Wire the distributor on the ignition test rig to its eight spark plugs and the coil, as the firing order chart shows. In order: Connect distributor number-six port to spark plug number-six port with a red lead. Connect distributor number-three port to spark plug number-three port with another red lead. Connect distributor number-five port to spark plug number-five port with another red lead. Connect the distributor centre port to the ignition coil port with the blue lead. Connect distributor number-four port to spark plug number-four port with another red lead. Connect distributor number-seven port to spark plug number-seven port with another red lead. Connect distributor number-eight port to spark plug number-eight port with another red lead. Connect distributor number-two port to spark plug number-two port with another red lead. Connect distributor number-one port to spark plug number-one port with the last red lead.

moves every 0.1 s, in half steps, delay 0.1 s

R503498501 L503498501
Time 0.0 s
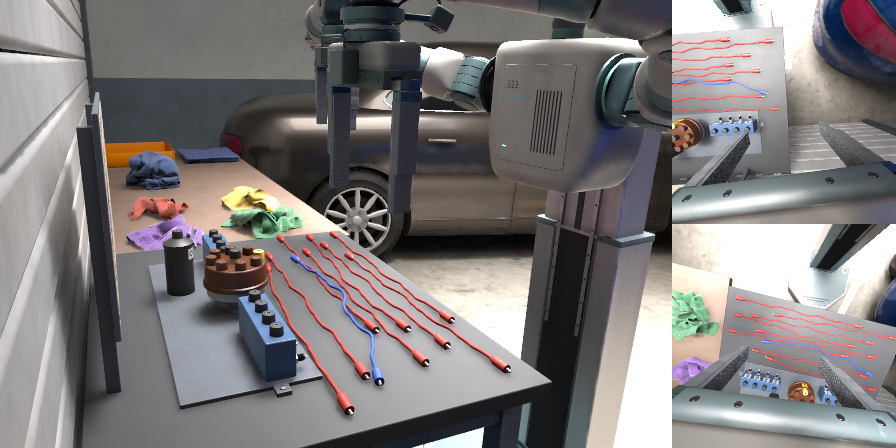C516 R500534553500600500547500412128e495480637 L510539406500600500547500412128e594485394

B498495497
B495482490
B490467481
B487457476
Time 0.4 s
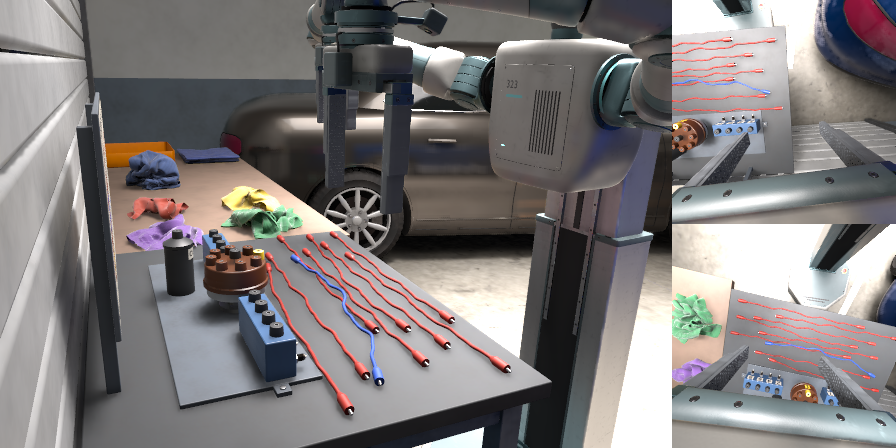C516 R500533558500600501545501411128e495480641 L508540410500600501545501411128e592485397

B486457475
B489465480
B494481488
hold
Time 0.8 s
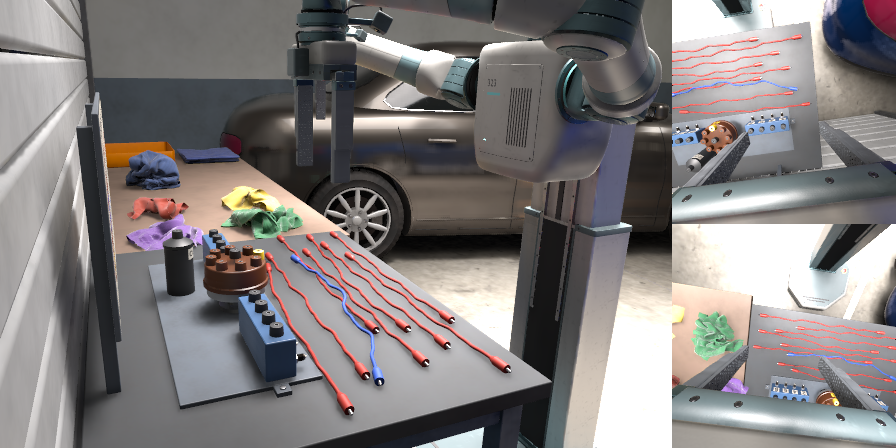C516 R497534588500600499539499408128e499480668 L495538440500600499539499408128e579484417

hold
hold
hold
hold
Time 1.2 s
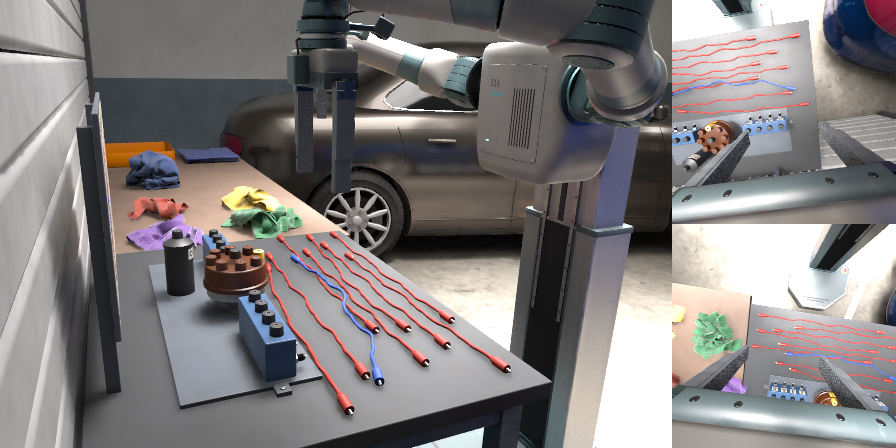C516 R498533583500600501539501408128e499479668 L496540435500600501539501408128e578485418

hold
hold
hold
hold
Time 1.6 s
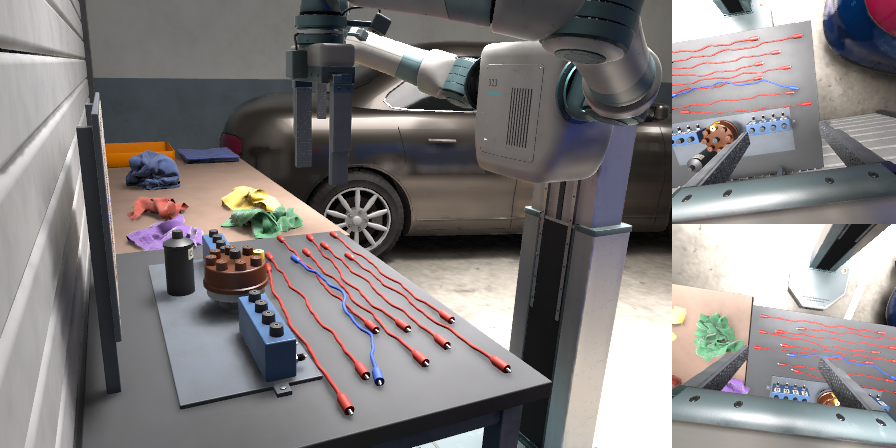C516 R498534586500600500539500408128e499480670 L495539439500600500539500408128e577485419

hold
hold
hold
R503500501497504497460 L504500505505496502460
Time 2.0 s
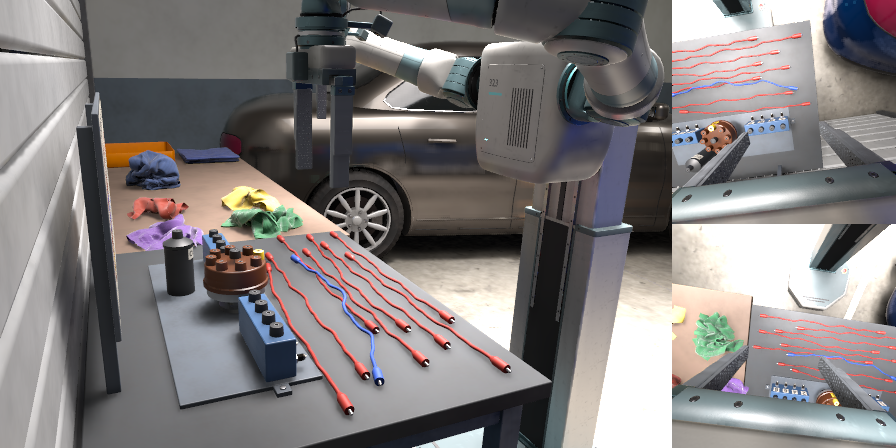C516 R498534585500600500539500408128e499480669 L495539437500600500539500408128e578485418

R502504499494510492460 L505506507510490504460
R504508498489520485460 L507512512520482507460
R504510498485528480460 L508516518528474510460
R506512498481534475460 L509518522534470510460
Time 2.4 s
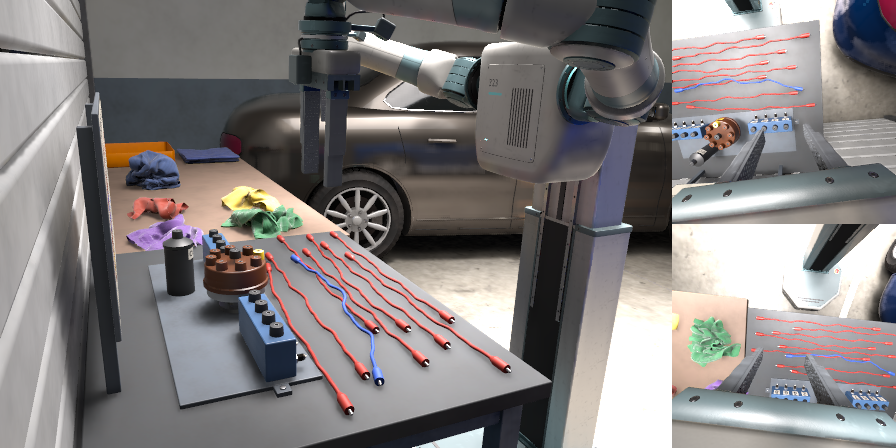C516 R498534585505600497533495406061e500481671 L496540439498600506544507411056e579486417

R504514498480536473474 L508520525537466511474
R503514497480538472500 L509520527538464508500
R500516496480538472500 L509518527537464506500
R500516496480538472500 L510518524538464504500
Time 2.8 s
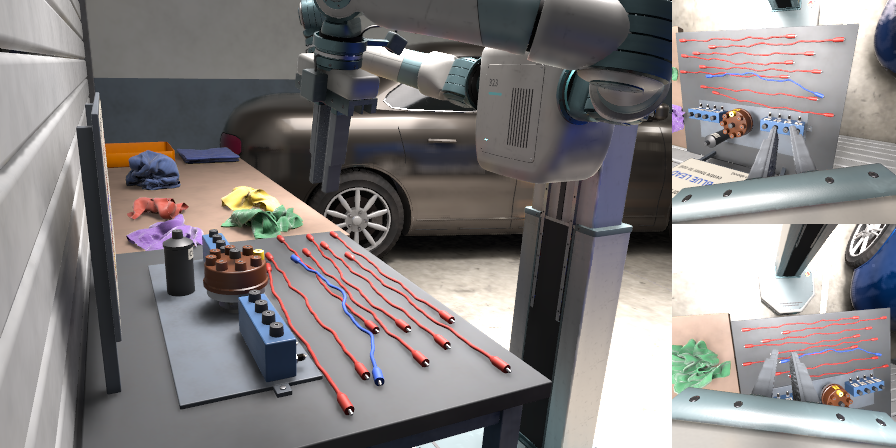C516 R498537585518597484512481402022e502487677 L497544443489596525559526424022e586492412

R500516496480538472500 L510518524538464504500
R500514496480538472500 L510518524538464502500
R498514496481540471500e526530537 L510518524539464499500
R498514496483538470500 L510516524538464497500
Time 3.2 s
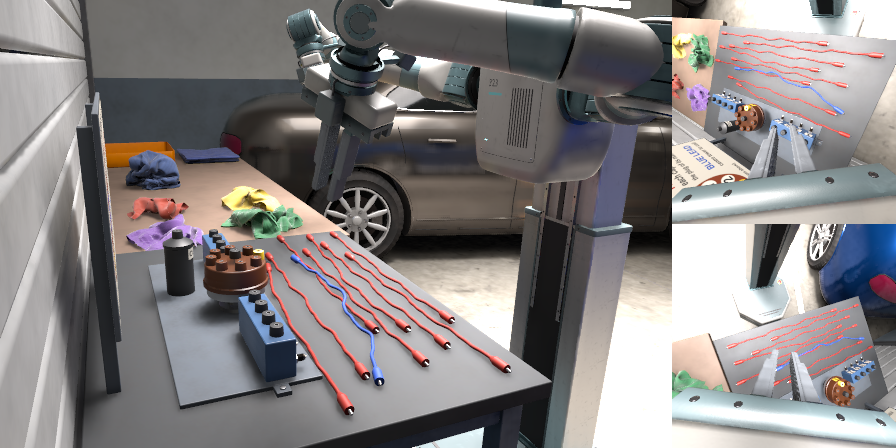C516 R498540584528590468487471405022e506493684 L498547447481589541572541444022e594499407

R497516497483538470500 L509516522540462497500
R497516497483538468500 L509516522537464495500e539534484
R497516497483538470500 L508516520538464493500e541532485
R497516497485538469500 L509516522537464491500
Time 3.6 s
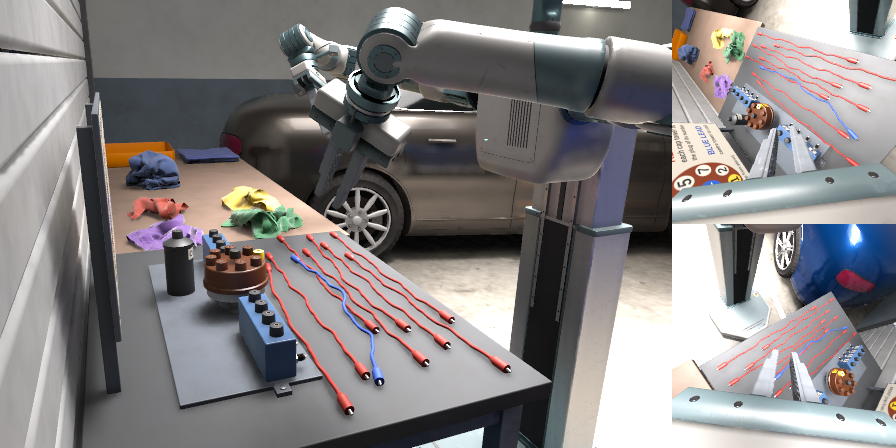C516 R497542583535581454462467414022e510498690 L499550450473580554582549470022e601506404

R495516498485538469500 L509518522537464491500
R495516498484538468500 L509516522537464489500
R495518498484538468500 L509516522537464489500
R495516498486538467500 L508516520538464487500
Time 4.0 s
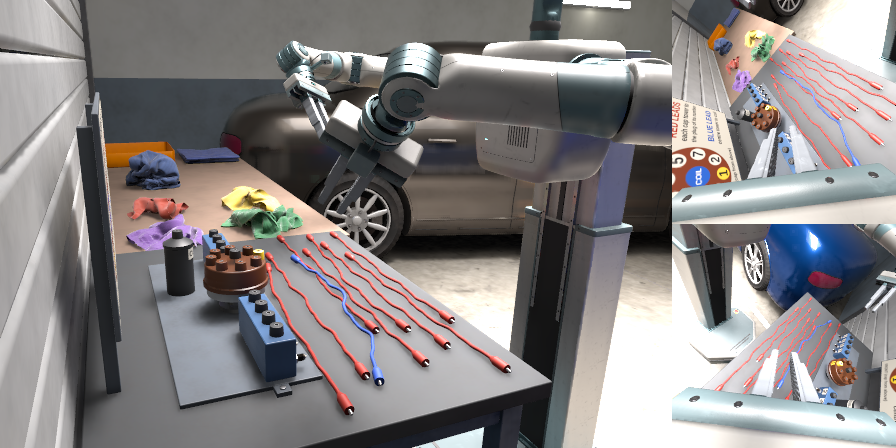C516 R496545583537570440439469427022e515503695 L500553454465569563588548497022e608510402

R495518498488538466500 L509516522538466487500
R493518499489538468500 L510516520537466485500
R493518499489538468500 L508516520536466483500
R493518499488538466500 L508516520536466483500
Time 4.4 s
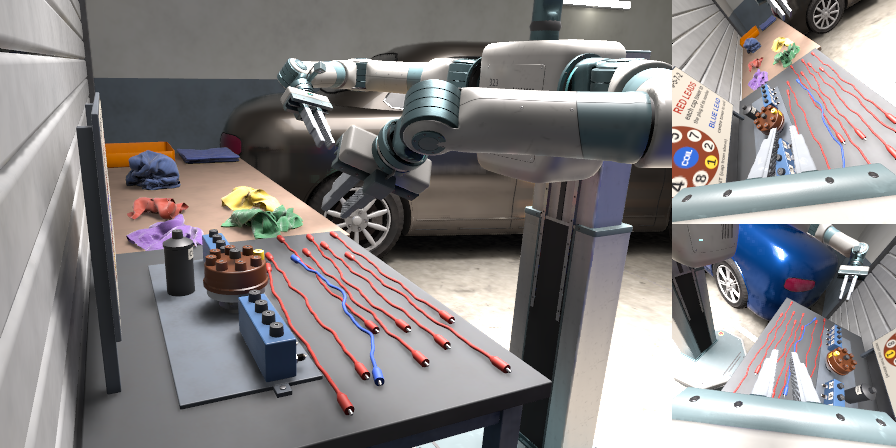C516 R495548582535559428420478443022e520507700 L501556457457558569589539524022e614515401

R493518499490538465500 L508516520535466481500
R493518499490536465500 L508516520535468481500
R493520499490536465500 L510516520535468481500
R493520499490536465500 L508516520537468478500
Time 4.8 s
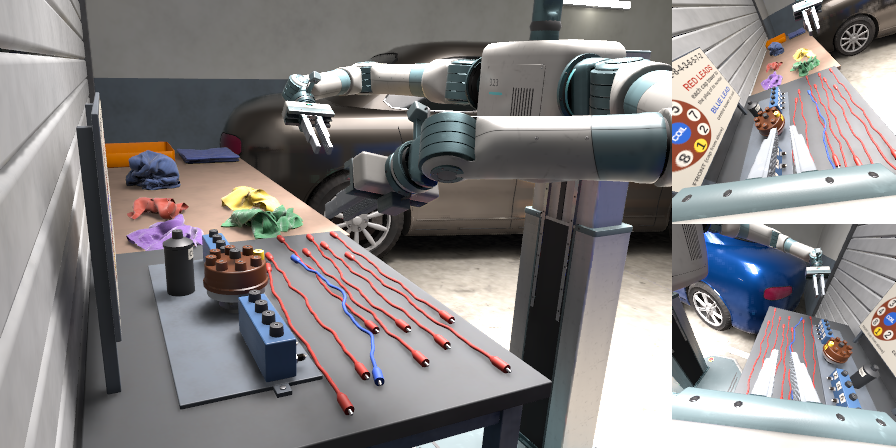C516 R493551582531550419409491460022e525510704 L502558460450551570586525544022e620519400

R494520500492536464500 L510516520537468478500e521506498
R494520500494536464500 L508516520536468477500e521506498
R492520501494536464500 L508516520534468477500
R492522501494536464500 L508518520533468475500
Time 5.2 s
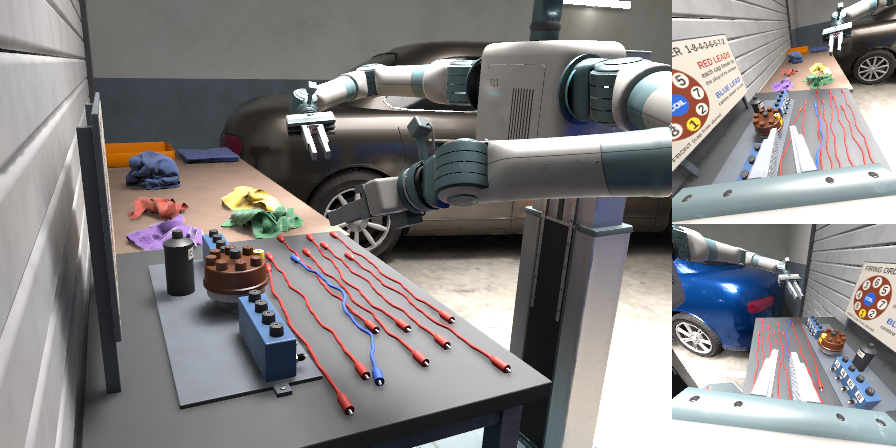C516 R492555582521540411402511481022e530512707 L503561464442542570577501564022e624520400

R492522501494536464500 L510518520533468475500
R492522501494536464500 L510518520532470474500
R492522501493534462500 L511516521532470474500
R492522501495534461500 L510516520532470472500
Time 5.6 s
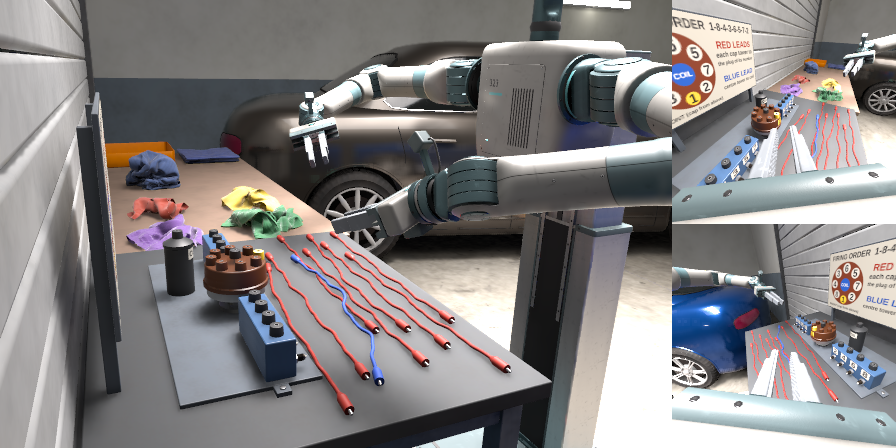C516 R490559582511533406405531500022e534513709 L504565467435538566563478574022e628521399

R492524501495534461500 L510518520532470472500
R492524501495534463500 L511518521532470472500
R493524503495534463500 L511518521531470470500
R493524503497534462500 L511518521531470470500
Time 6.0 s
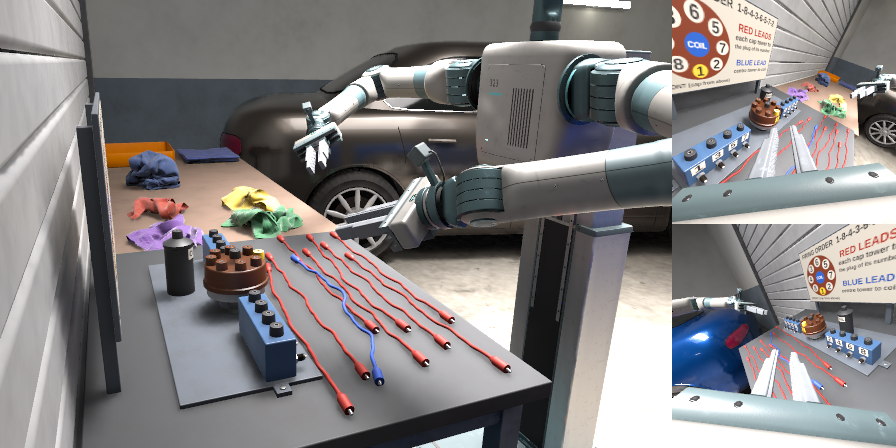C516 R488563582499529404415551516022e536514710 L505568470430537562545456577022e629520399

R493524503497534462500 L512518523530470468500
R493526503499534461500 L512520523528470469500
R493526503497534460500 L512520523527470467500
R493528503498534460500 L514522522525472466500
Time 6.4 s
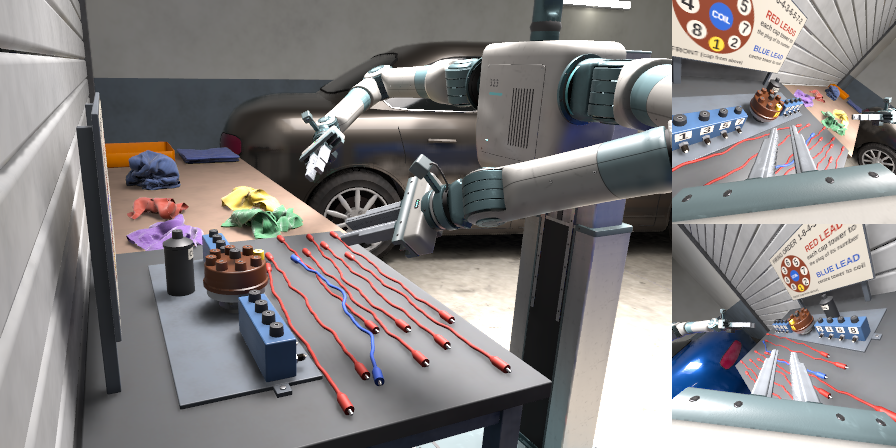C516 R487567582488530405433568530022e538514712 L507571474427539556523437574022e626513399

R493528503498534460500 L515522522525472466500
R493528505499534461500 L516522524524470464500
R495526504500532463500 L515522522521470463500
R497522503500526470500 L514518518516476470500
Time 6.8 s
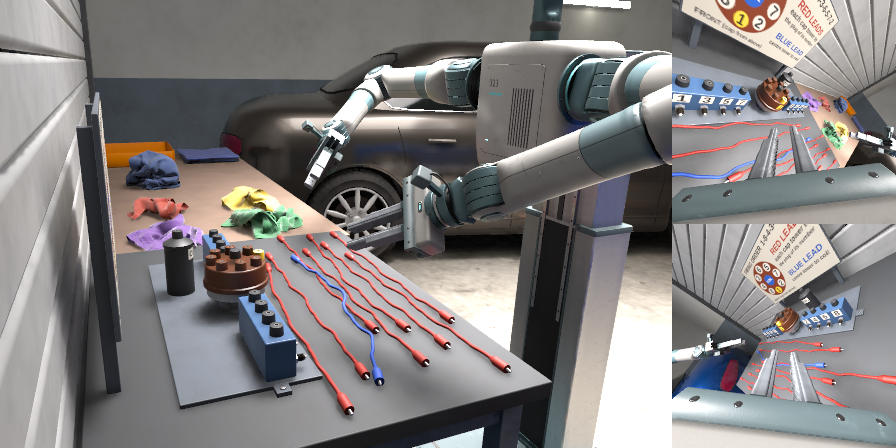C516 R485572583477533408456580540022e539514712 L509575478426545550498424565022e619503400

R499516503502520478500 L512514514510482476500
R498512501501516482500 L511512511506486482500
R500510500501512487500 L508510510506490484500
R500510500501512487500 L508508508505490487500
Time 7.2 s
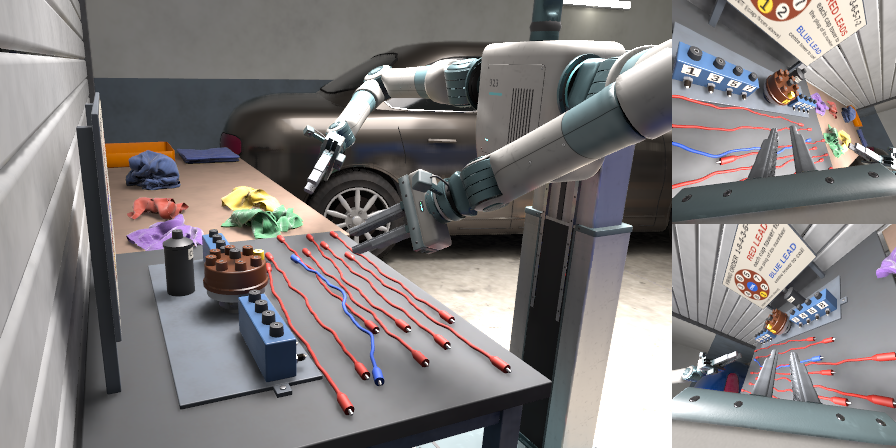C516 R484575583471537412472585545022e539514712 L510577480428552546481421559022e611494402

R501510502501510487500 L508508508505490487500
R501510502500512485500e490496498 L508508510505488487500e479486511
R499512503502512484500e489494494 L508510510505488485500e479486511
R501512502502512484500e487494495 L511512511504488483500e476488510
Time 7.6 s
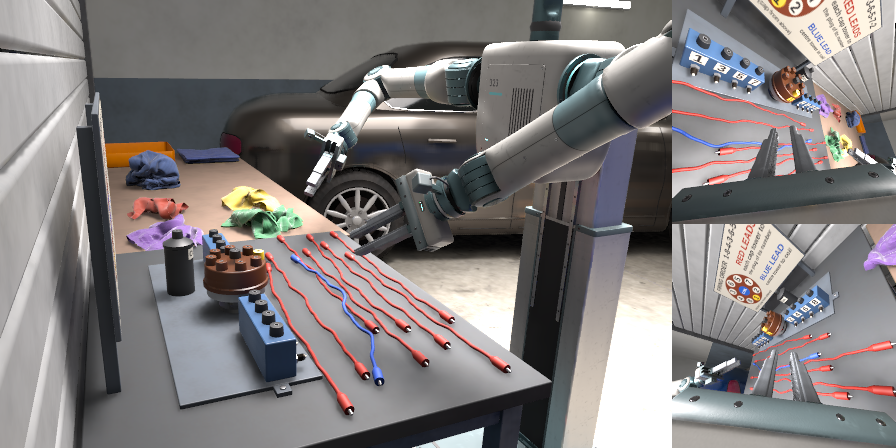C516 R484577583469539414482587546022e538514712 L511579481429556543472421555022e608491404

R501512502503512486500 L510512509504488483500
R501514502504514483500 L510512509504486483500
R499520503505520476500 L514518514505482476500e460476519
R498526505505526470500 L520524516504476468500e448470526
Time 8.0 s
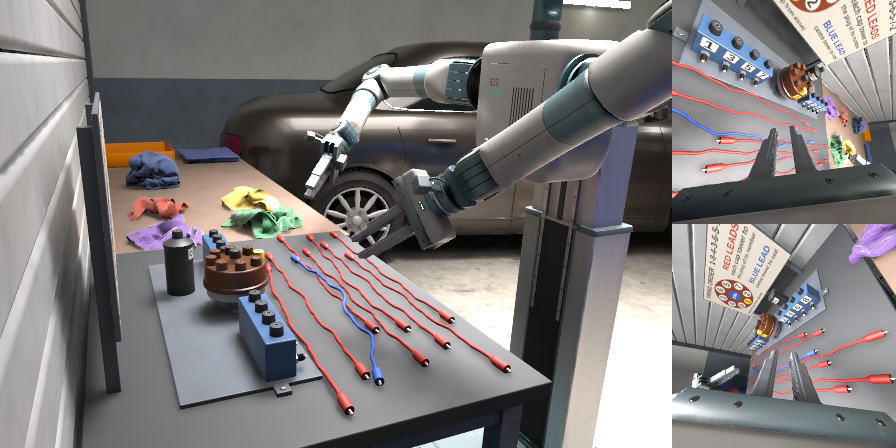C516 R484579584466544417493587548022e537514711 L512581483431561540461423550022e604489405

R498532505507532465500 L522530517499472461500e434466534
R499534507508534462500e472502485 L524534516496470458500e425466540
R500534506510534461500 L526536515491470458500e423472543
R501536508513532462500 L527538513489468459500e420482546
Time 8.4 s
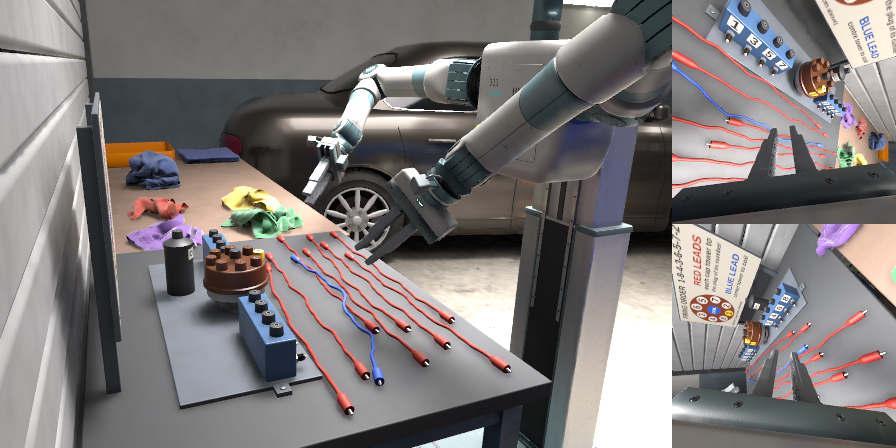C516 R483584585462554425519584551022e534513709 L515586486440574530439433542022e595484409

R500536506515532463500 L527538508486468460500e423494543
R500534506517530467500 L526534505485470463500e428504541
R502524506514522477500 L520524502487478475500
hold
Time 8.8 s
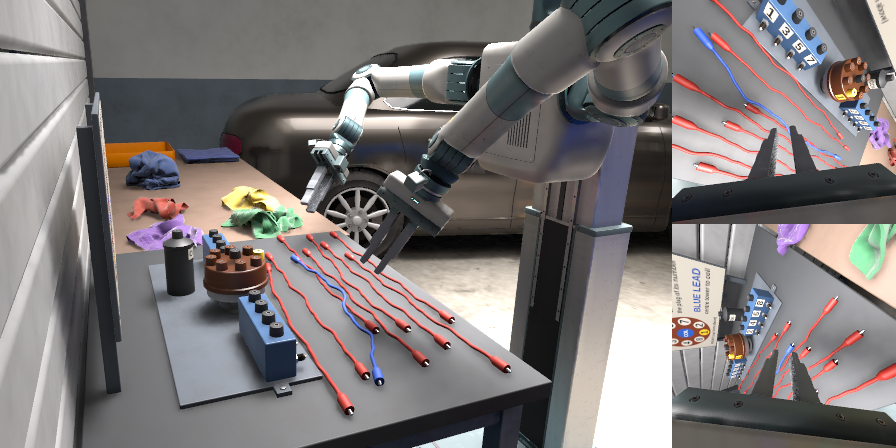C516 R483590586462567436543574552022e528513706 L519592487454587515420451534022e583482416

hold
hold
hold
hold
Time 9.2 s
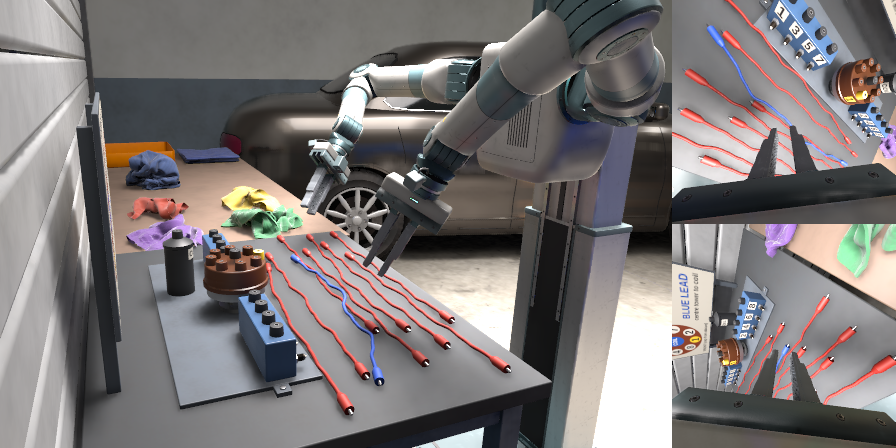C516 R483591586462570439548571552022e526513704 L520593487456589512417455532022e579483418

hold
R501498497
R503496497 L504498498
hold
hold
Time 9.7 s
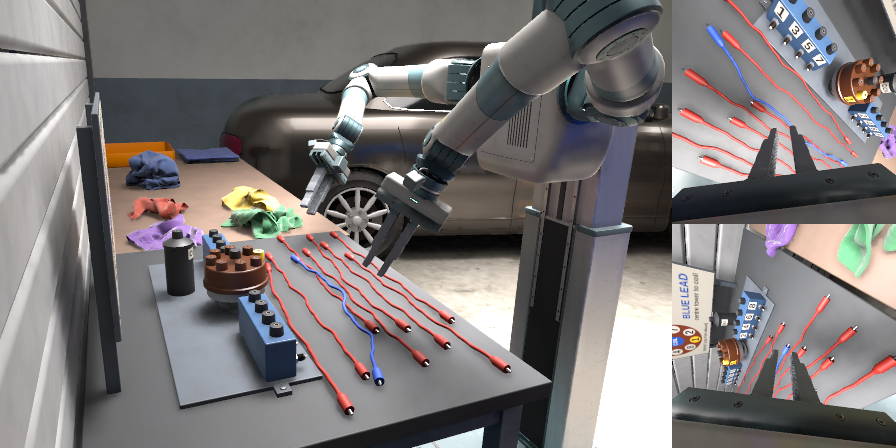C516 R483591586462570439548571552022e526513704 L520593487456589512417455532022e579483418

hold
R503510503509508490500 L507508497494490490500e478512514
R502522506518518480500 L514520496487478479500e457526522
R504534509526524474500 L518530497480468473500e439544530
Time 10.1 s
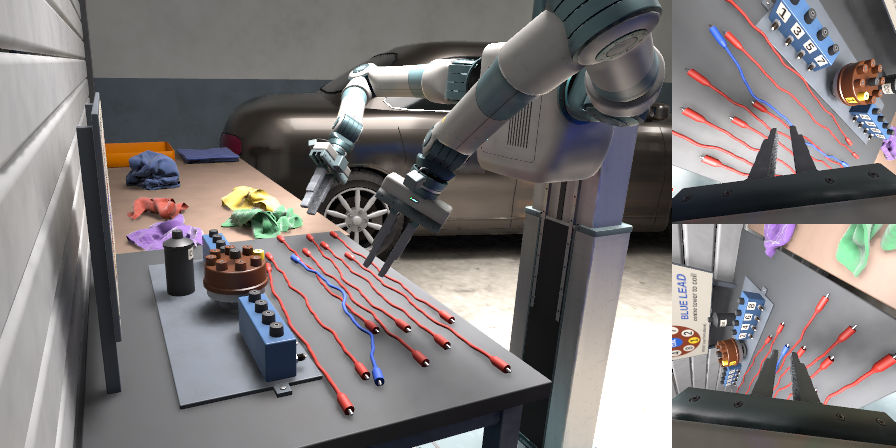C516 R483592586463572442550569552022e525513704 L520594487458590509415457531022e579483418

R503536512532526474500 L520534496480464472500e436556533
R505536513538524476500 L521532493478462472500e429544547
R508530514541522479500 L522528491476460473500e427528554
R509528518544520482500 L522526491475460476500e425514564
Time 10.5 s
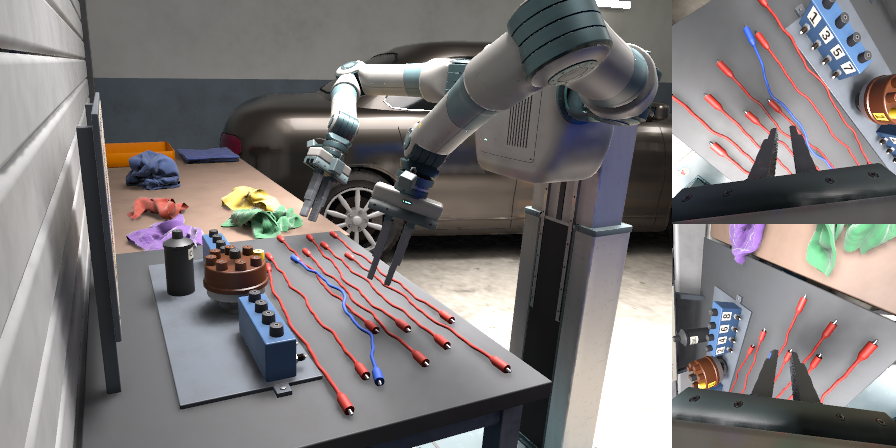C516 R483598588467586460566551555022e515511696 L523599486473596492405474517022e569491423

R508526520548520485500 L520526490476460478500e427512569
R508522520549520488500 L518524491475458480500
R508520520548520491500 L516522491475458480500
R508518520547522493500 L518520491475458480500
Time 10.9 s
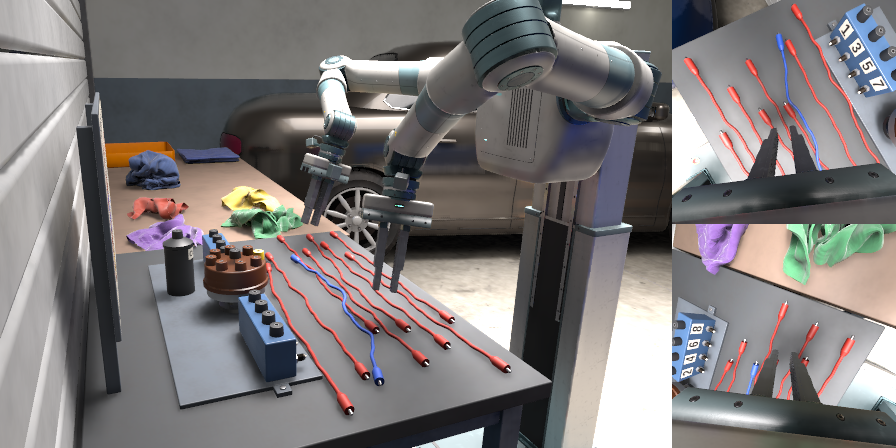C516 R484602591472595487576530557022e502507681 L525603485489596474401488497022e558493433

R509518522545524494500 L518518491475458482500
R509516522546526496500 L518518492473458483500
R508516520544528497500e444498380 L518516492473458483500
R509514518545528499500e449502376 L517512493474462485500
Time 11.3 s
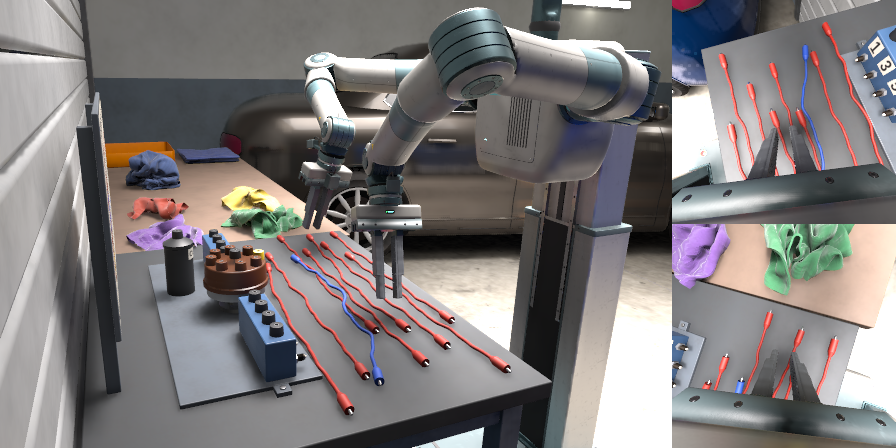C516 R485606595475596515584514552022e491506663 L528607483507592461403496474022e548496443

R509512516543530499500e457506379 L515510494477466486500
R510510513539528501500 L514508496483474490500
R509508511534526503500 L510504498488480492500
R508506510527520502500 L508502499
